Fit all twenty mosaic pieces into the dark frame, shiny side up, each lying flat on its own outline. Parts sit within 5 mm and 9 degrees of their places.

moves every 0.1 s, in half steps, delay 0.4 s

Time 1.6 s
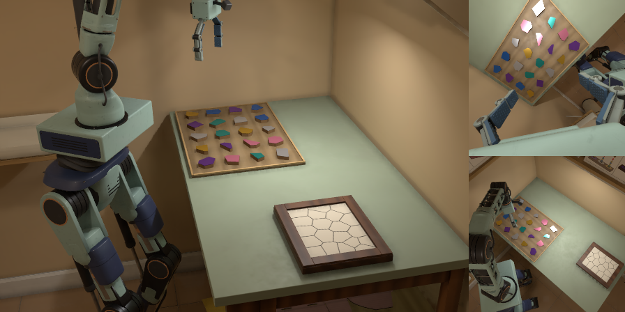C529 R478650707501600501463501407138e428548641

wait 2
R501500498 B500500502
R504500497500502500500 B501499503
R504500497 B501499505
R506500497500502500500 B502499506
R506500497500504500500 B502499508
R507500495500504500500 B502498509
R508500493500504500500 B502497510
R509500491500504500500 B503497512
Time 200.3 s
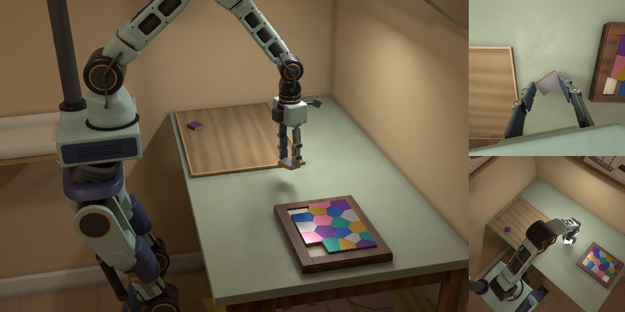C529 R540708627501600500557500418057e480573620

R504510401498444499500
R503514420498454499500
R503516447498470499500
R501514467498482499500
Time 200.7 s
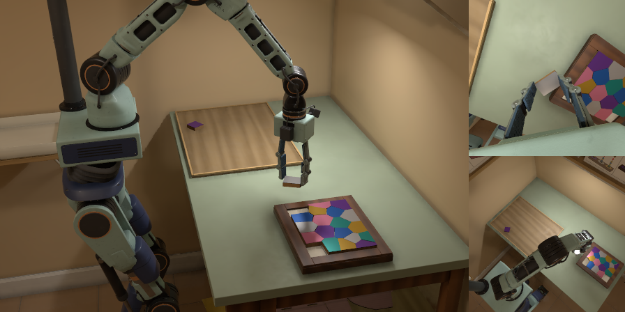C529 R541709601501600501589499455057e479576601

R500508487
R499504497500496500500
hold
R502500501
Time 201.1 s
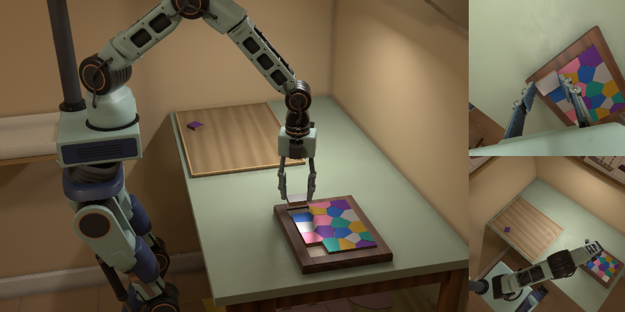C529 R542712586501600500599499484057e479580592

hold
R501506498
R501512498501498503500
R501516498
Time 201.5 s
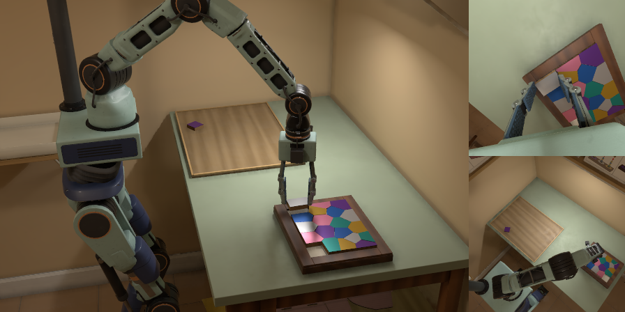C529 R541712585502600500599499487057e479580592

R501516498500500500500
R501510498
R502504496
R502502496
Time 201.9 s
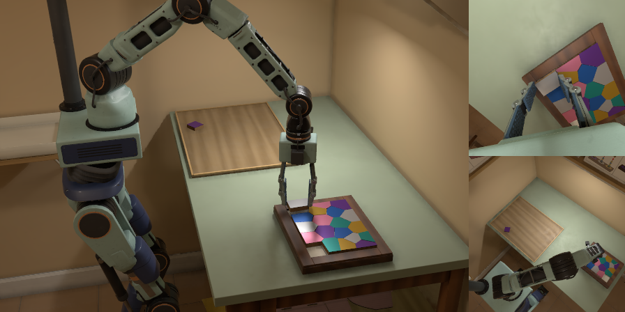C529 R542714584500600501599500488057e480582591

R502502496
R503502499
hold
R500502500
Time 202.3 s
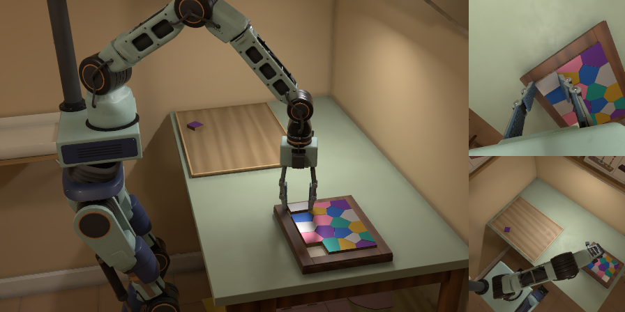C529 R542716584501600501599499487057e481583591

hold
hold
hold
hold
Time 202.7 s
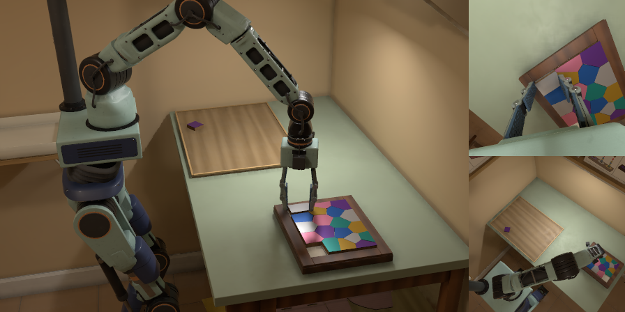C529 R542717583501600501599499487057e481584590

hold
R500500500500500500510
R500500500500500500505
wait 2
R500490500
R500474500
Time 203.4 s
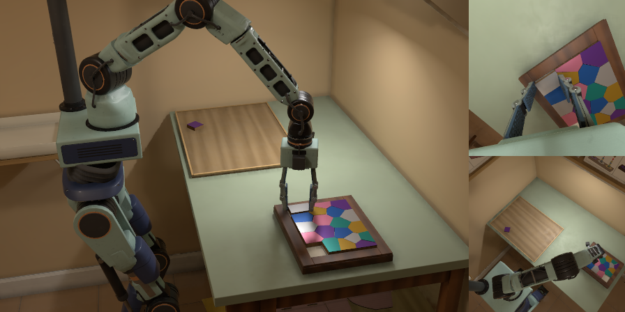C529 R542717583501600501599499487061e481584590

R495466509
R488474523500502500500
R474484545500506500500
R459488575500510500500
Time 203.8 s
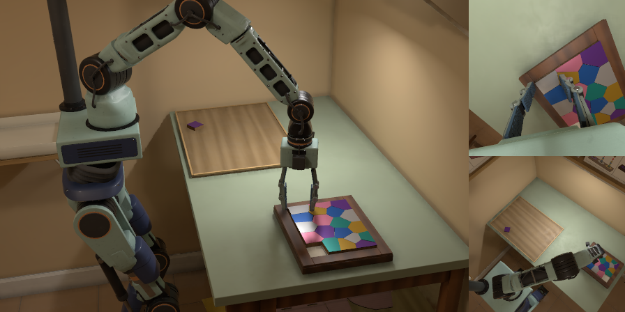C529 R542715583501600501599499487062e480582591

R447490599500512500500
R440494611499514502500
R438498612501514503500
R436498615502514501500
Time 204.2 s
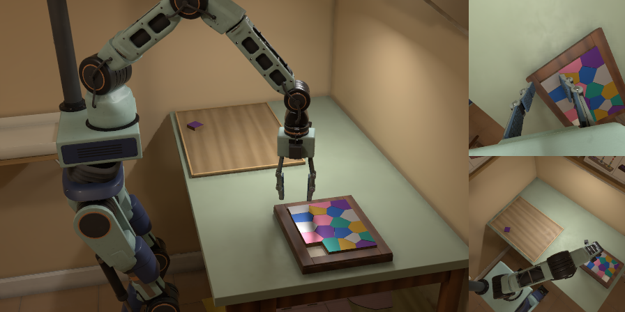C529 R538710591501600501599499484062e477575597

R437498614502514501500
R438500616501514503500
R438500615501516503500
R439500613500516500500
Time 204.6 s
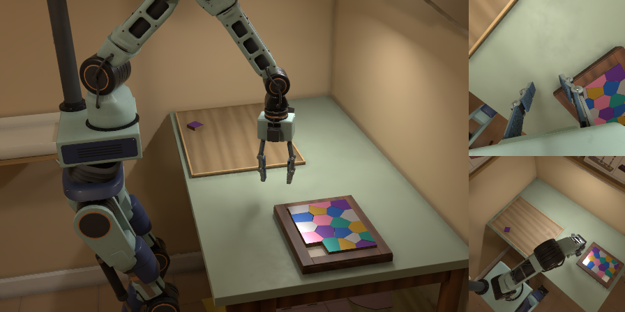C529 R525709615501600500597499474062e473567611

R438500612500514500500
R438500616502514501500
R438500615502514501500
R440500611502514501500
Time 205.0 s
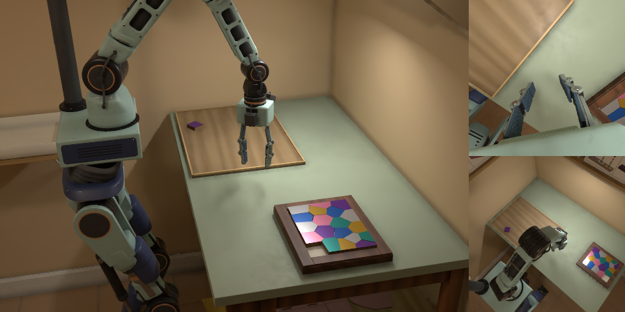C529 R512709640501600500593499463062e468563628

R438500615501514503500
R438500615499514502500
R439500613500514500500
R439502613502514501500
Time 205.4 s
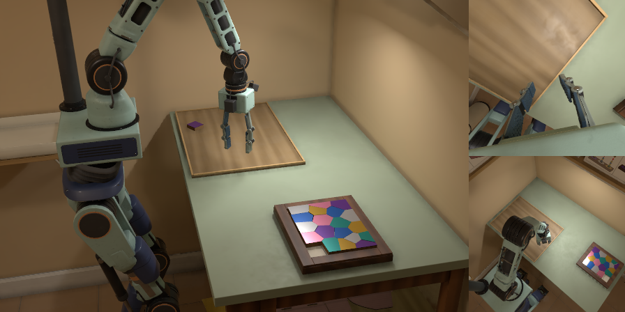C529 R498709665501600500588499453062e462561644

R438504615502514501500
R438504615502514501500
R438506612502514501500
R438510615503514499500
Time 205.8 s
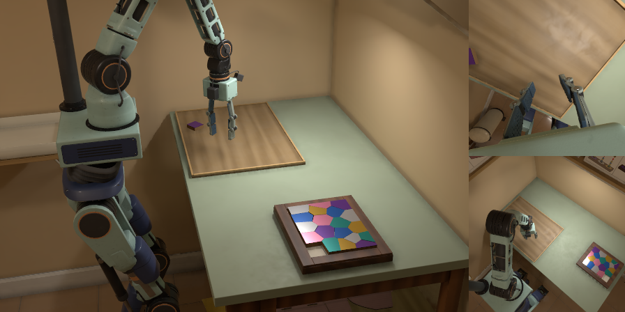C529 R484709690501600500583499444062e453563660

R444514604501512498500
R453516586502510501500
R468518562502508501500
R481520542502506501500
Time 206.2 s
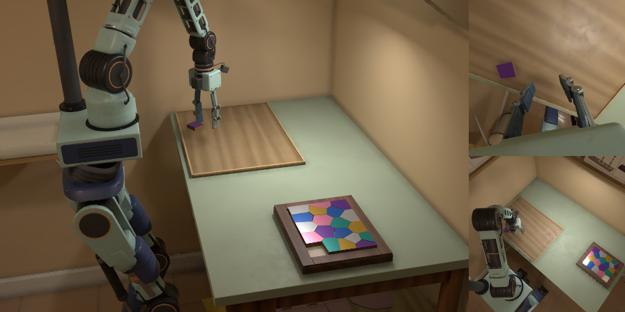C529 R470710715500600500576500435062e444568675

R489516521
hold
R499500502
hold
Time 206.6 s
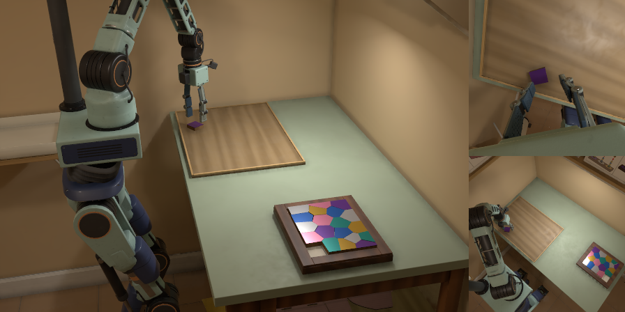C529 R461714732501600500571500430062e440574684

hold
R499516502501500498496
R496530503503500499491
R496530503
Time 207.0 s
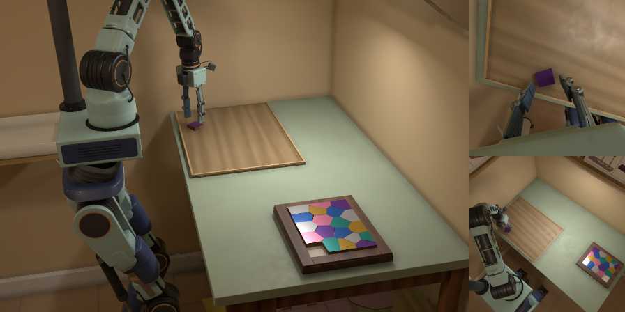C529 R460715734500600501571500429062e440575685

R500520500
R500510500
R500506500
hold
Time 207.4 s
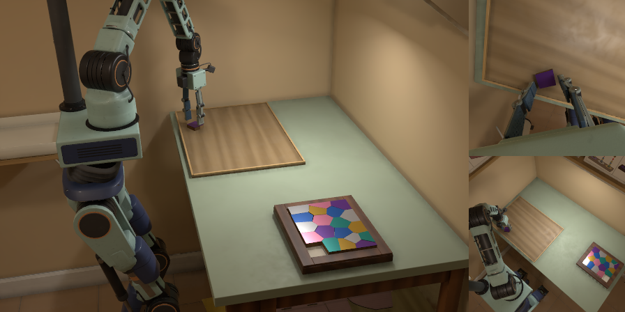C529 R459719734501600502571501429053e440577687

R500500500500500500489
hold
hold
R500500500500500500495
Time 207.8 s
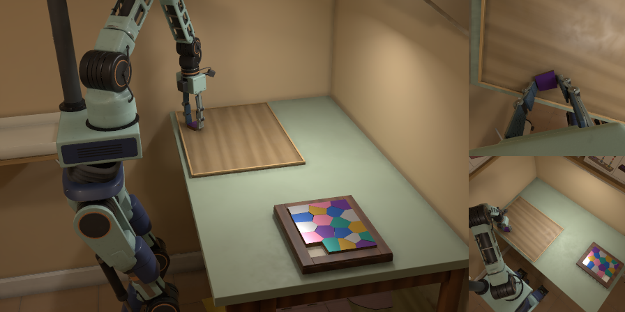C529 R459721734501600502571501429053e441579688

R500498500
R500482500
R501466498
R506460485500502500500
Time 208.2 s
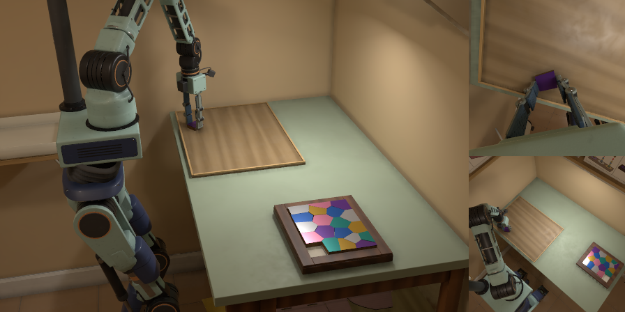C529 R459721734501600502571501429045e441578688

R513460466
R529464436499506502500
R543470408497508501500
R551478389499510502500
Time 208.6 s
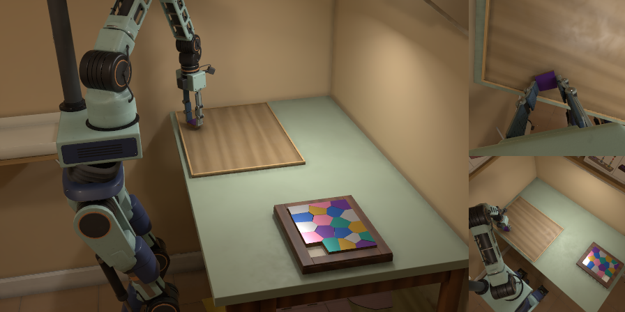C529 R460716734501600502571501429045e440574684

R553486381500510500500
R554492379498510499500
R553494381497508501500
R553496381497510501500
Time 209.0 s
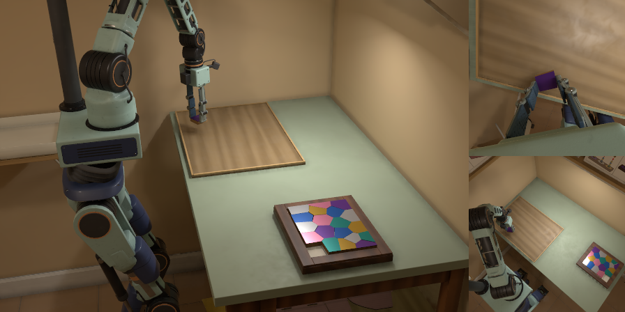C529 R467709718501600502567501426045e444565672

R553500381498510499500
R554500379498510499500
R553500381498510499500
R553500381498510499500
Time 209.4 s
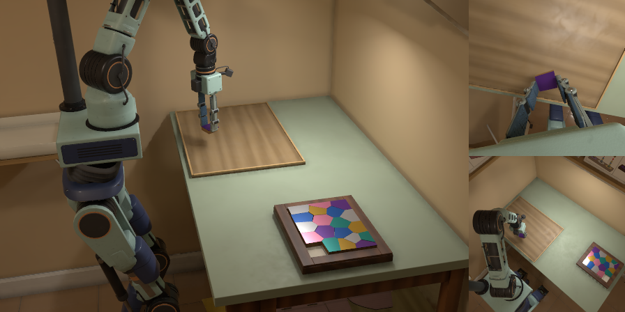C529 R479707692500600502562502421045e451560658

R552500383500508500500
R554500382499510502500
R554502382497510501500e526506446
R555502380498510499500e524508445
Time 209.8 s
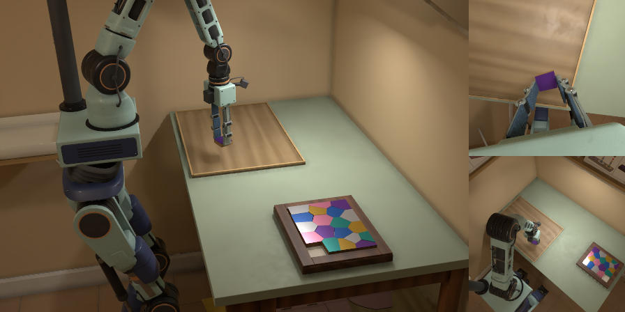C529 R491708665501600502556501417045e458559643

R553500384498510499500
R553500381498510499500
R553500381498510499500
R555500380498510499500
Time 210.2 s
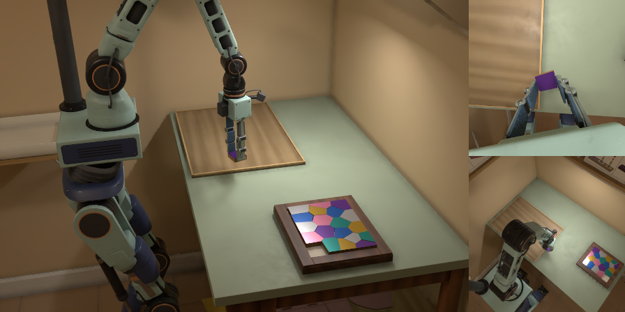C529 R503708639500600502550501413045e464560629

R555502380500510500500
R554502382498508499500
R554500382499508497500
R554500382499510497500
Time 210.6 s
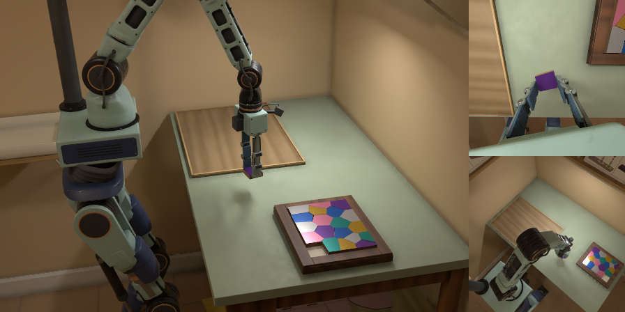C529 R514708613500600501543501410045e469564615

R553502381498510499500
R553502381498510499500
R554504382498510499500
R554506382498510499500
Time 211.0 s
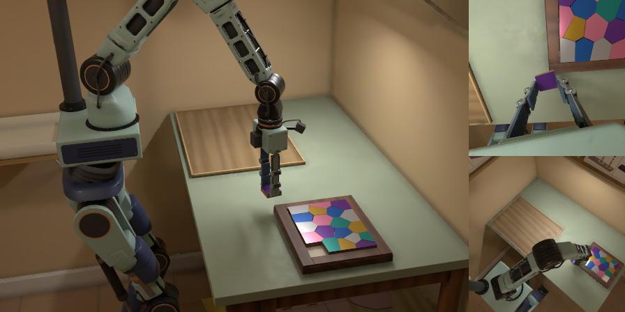C529 R526708587501600502537501407045e474571601

R555508384499510497500
R547512400499508497500
R538514418499506497500
R526516446
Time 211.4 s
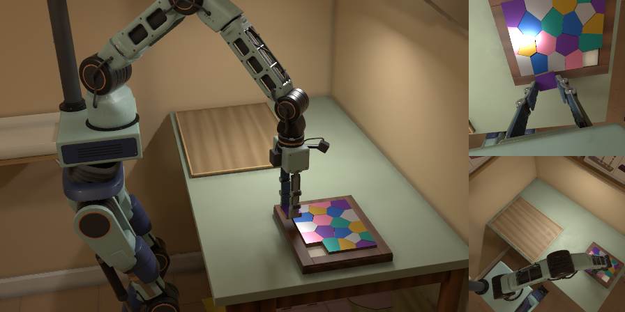C529 R538708561500600501530501405045e480583589

R517514468496502498500
R507508486
hold
R500500500
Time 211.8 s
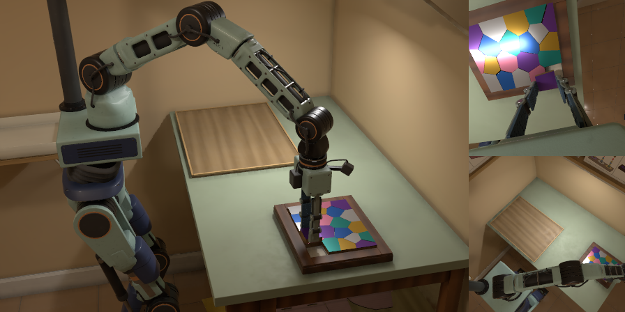C529 R547711541501600502524502403045e483597579

hold
hold
R502506501502502501500
R502510501
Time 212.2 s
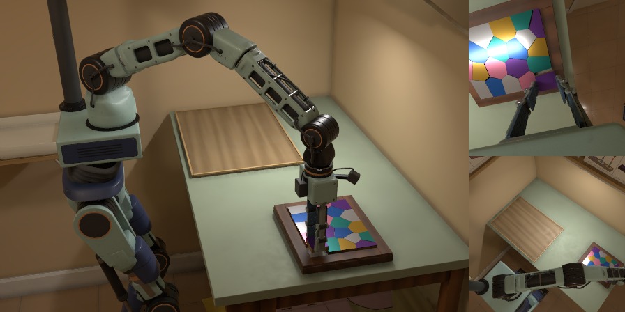C529 R549712538501600500524500403045e484599579

R502514501
R502516501
R501510503
R502504505
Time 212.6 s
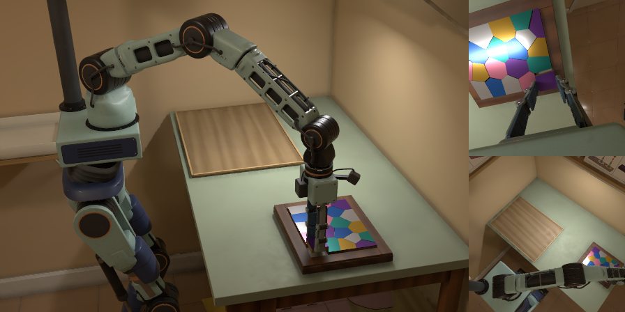C529 R549713538501600501523501403045e485600579

R502500505
R501502503
hold
R500504500
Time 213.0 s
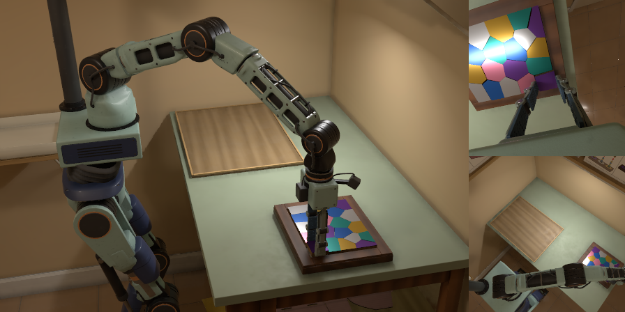C529 R549716539501600501523501403045e485601579

hold
hold
hold
R500500500500500500510
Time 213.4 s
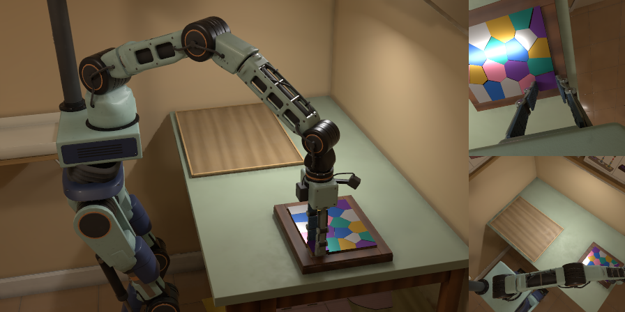C529 R549716539501600501523501403045e485601579

R500500500500500500505
hold
hold
R498496499
R500482500
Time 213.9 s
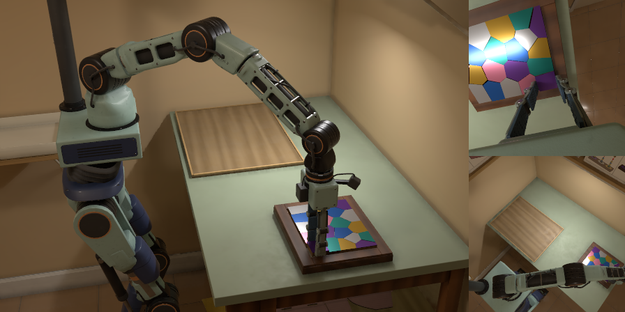C529 R549716539501600501523501403047e485601579

R501466503500500500540
R507456508500498500540
R515456519500496500540
R533454537500492500540
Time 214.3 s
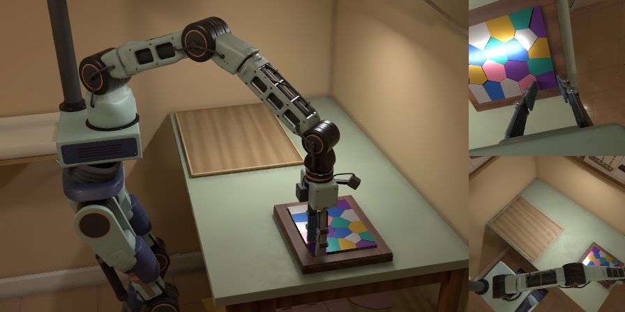C529 R549716539501600501523501403050e485600579

R546454555499488502540
R556456565499484502540
R557464568499484502540
R559472569500484500529
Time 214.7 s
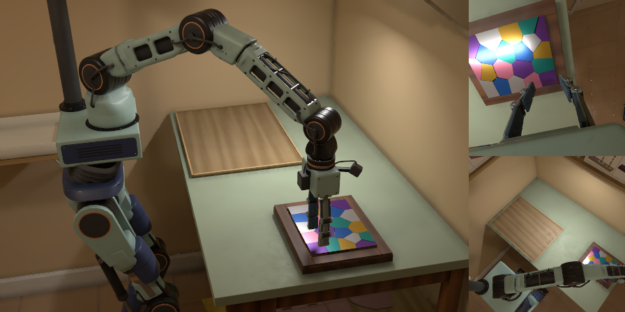C529 R552706542501600501525501403074e485596582

R557478568500484500500
R548484559500486500500
R539490547498490499500
R526492529500494500500
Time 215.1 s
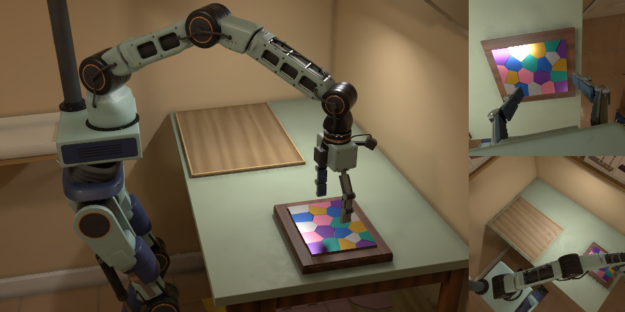C529 R563697556500600500536500407130e489597590

R516494517500496500500
R507496508
hold
hold
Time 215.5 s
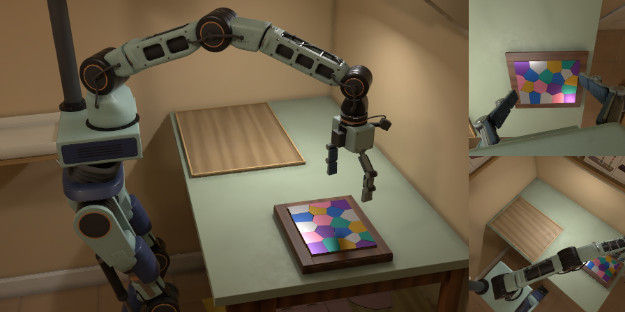C529 R573694568500600500544500410138e493602595

hold
hold
hold
hold
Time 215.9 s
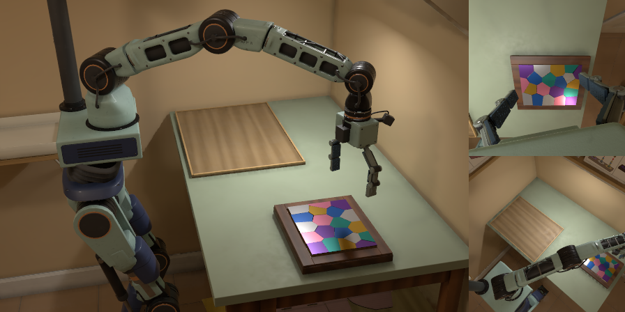C529 R574693570500600500545500411138e493602596

hold
hold
hold
hold
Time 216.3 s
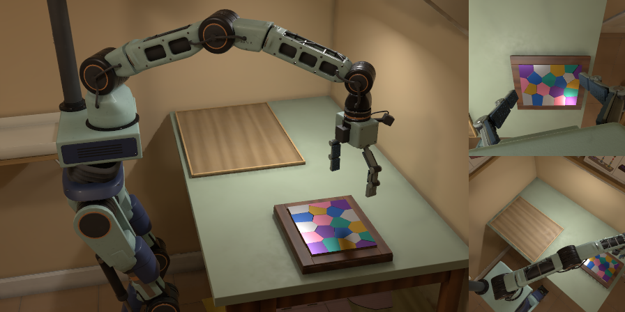C529 R574693570500600500545500411138e493602596

hold
hold
hold
hold
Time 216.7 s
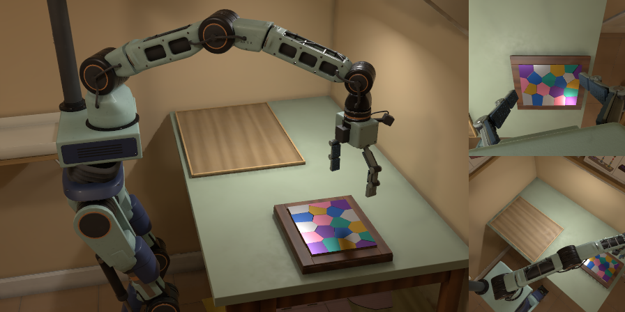C529 R574693569500600500545500411138e493602596

done
